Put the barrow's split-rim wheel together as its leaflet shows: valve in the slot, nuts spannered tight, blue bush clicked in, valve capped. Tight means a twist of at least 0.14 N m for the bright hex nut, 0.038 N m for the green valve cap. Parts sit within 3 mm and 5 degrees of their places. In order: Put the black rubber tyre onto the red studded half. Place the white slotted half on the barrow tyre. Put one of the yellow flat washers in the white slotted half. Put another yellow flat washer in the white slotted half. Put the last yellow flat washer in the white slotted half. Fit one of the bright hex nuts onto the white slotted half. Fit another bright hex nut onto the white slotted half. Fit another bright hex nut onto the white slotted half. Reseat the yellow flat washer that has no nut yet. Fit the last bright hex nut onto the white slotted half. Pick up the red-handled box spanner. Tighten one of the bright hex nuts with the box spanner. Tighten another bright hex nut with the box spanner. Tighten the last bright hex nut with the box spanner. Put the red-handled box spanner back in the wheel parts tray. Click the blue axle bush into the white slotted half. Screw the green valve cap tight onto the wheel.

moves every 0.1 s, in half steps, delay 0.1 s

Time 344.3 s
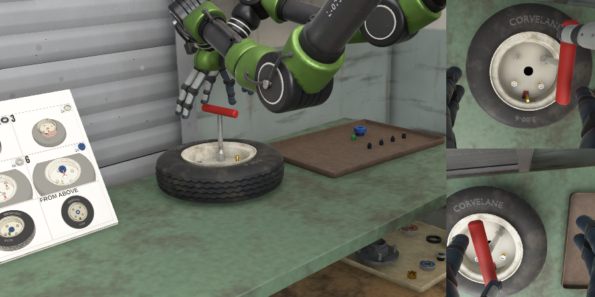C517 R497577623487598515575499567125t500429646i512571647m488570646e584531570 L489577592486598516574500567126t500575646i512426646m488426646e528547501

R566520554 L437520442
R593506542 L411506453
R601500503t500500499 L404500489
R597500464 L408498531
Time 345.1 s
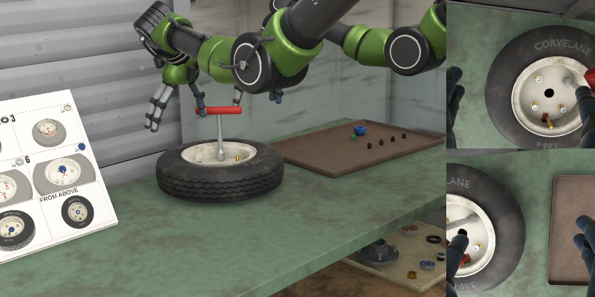C517 R516583621486598516575500566125t500429645i512571647m488570646e598548565 L469583594487598515575500567126t500575646i512426646m488426646e517537505

R479458529 L525458464
R444452565 L559452430
R430458566 L573460430
R448470544 L559474451
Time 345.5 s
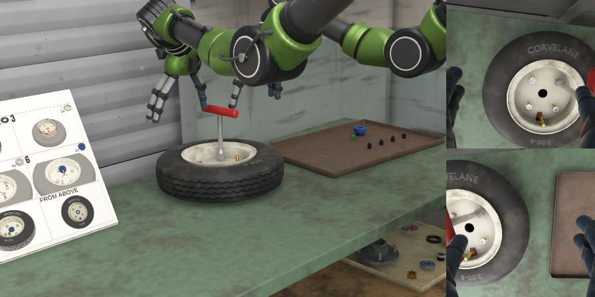C517 R513578621486598516575500566126t500428645i512571647m488570646e596545566 L472578593486598516574500567126t500575646i512426646m488426646e519538505

R475484519
R493494506 L514494489
hold
hold
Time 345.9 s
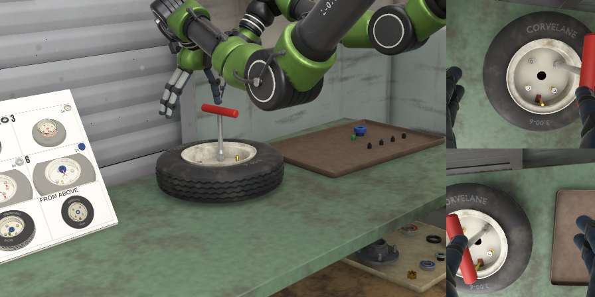C517 R507575627487598516575500566126t500428645i512571647m488570646e590536571 L479575588486598516575500567126t500575646i512426646m488426646e523546500

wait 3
R501498496
hold
hold
R458500476 L545500519
R422506459 L579508537
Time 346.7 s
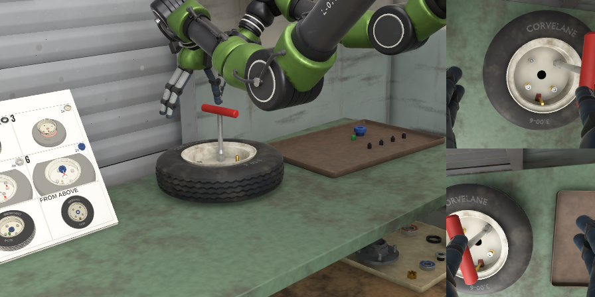C517 R506575627486598516575500566126t500428645i512571647m488570646e590536571 L479575587486598515575500567126t500575646i512426646m488426646e523546500

R422530459 L581532536
R457552478 L548554516
R501550514 L504550481
R532530544 L473532450
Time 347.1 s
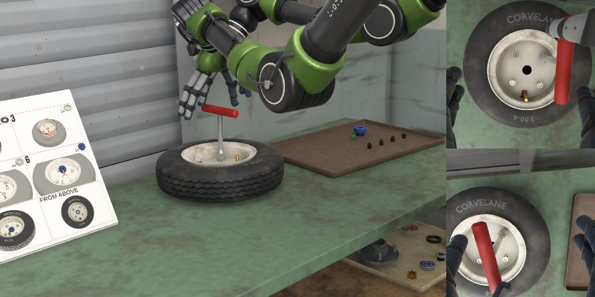C517 R496579622487598516575499567126t500428645i512571647m488570646e584531570 L489579592486598515575500567126t500575646i512426646m488426646e529548501

R556510552 L447510444
R572502542t500501500 L433502453
R581500516 L426498479
R579498498 L426498499
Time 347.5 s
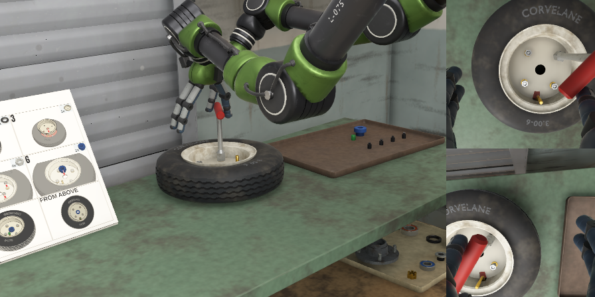C517 R502583629486598516575500567126t500428645i512571647m488570646e587532573 L483583585486598516575500567126t500575646i512426646m488426646e527550496

R559498488 L446498507
hold
L490498500
R505498497
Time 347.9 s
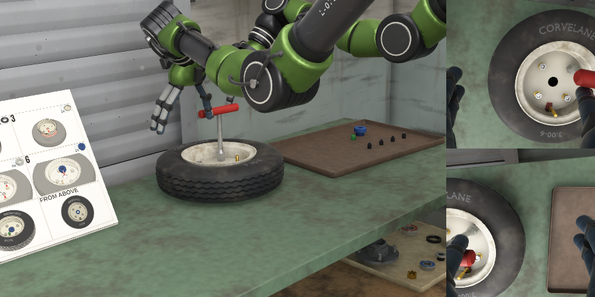C517 R512583629486598516575500566125t500429645i512571647m488570646e594540570 L473583586486598515575500567126t500575646i512426646m488426646e521546498

hold
hold
R521498471 L485498526
R533498444 L471498555
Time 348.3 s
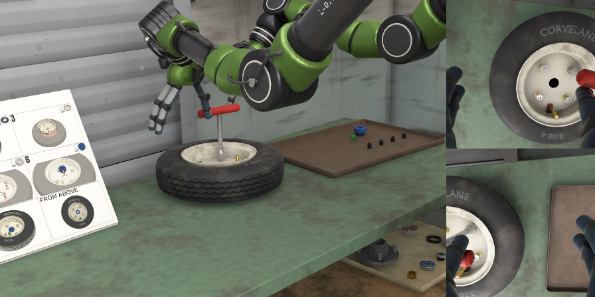C517 R513583628486598516575500566125t500429645i512571647m488570646e594541570 L473583585486598516575500567126t500575646i512426646m488426646e521545498

R530500416 L474496581
R512496412 L491494584
R502482453 L502480540
R493466506 L512464487
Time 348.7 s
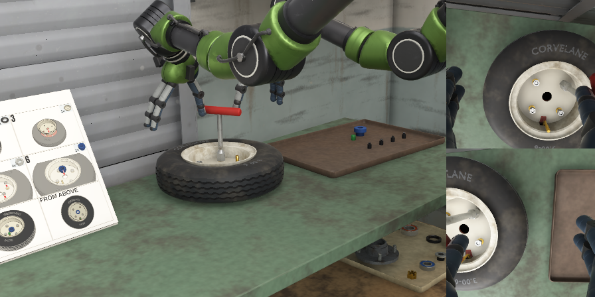C517 R516583618486598516575500566125t500429645i512571647m488570646e599549563 L469583596486598515575500567126t500575646i512426646m488426646e516534507

R462454553 L541454442
R426454568 L577454427
R393466537 L610468459
R383486496 L622490499
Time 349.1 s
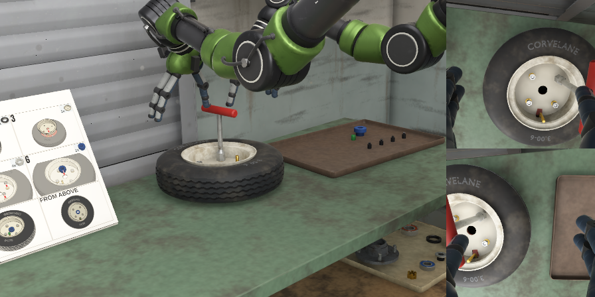C517 R511577622486598516575500566125t500429645i512571647m488570646e594543568 L474577592486598516575500567126t500575646i512426646m488426646e520540503

R411522474 L596524519
R454550483 L553552511
R508550519 L499550474
R549532551 L456532444
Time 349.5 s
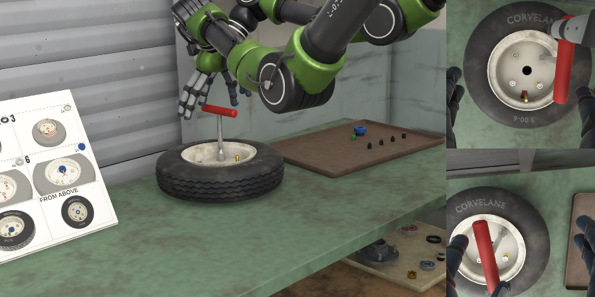C517 R496579622487598515575499566125t500429645i512571647m488570646e584530570 L489579592486598516575500567126t500575646i512426646m488426646e529548501

R582512550 L421510445
R599502526 L406502469
R601500483 L404498512
R587500445 L416498548
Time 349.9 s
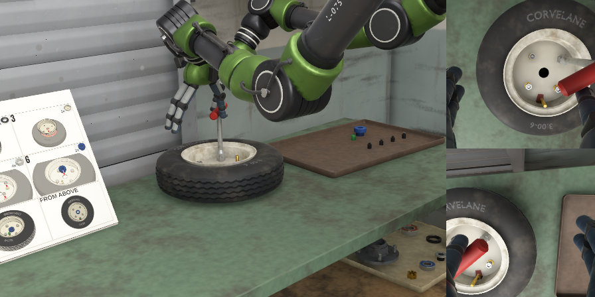C517 R506583629486598516575500566125t500429645i512571647m488570646e590535572 L480583585486598516575500567126t500575646i512426646m488426646e525549497

R556500417 L449498580
R526496407 L480494588
R505482446 L500480547
R494466501 L511464492
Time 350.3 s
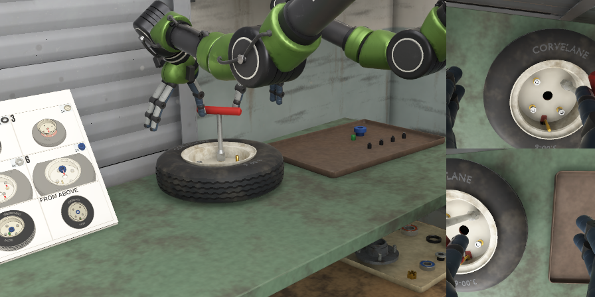C517 R516583619486598516575500566125t500429645i512571647m488570646e599549564 L469583595487598515575500567126t500575646i512426646m488426646e516535506

R464454551 L543454444
R426454567 L579454428
R393466535 L612468458
R382486494 L622488499
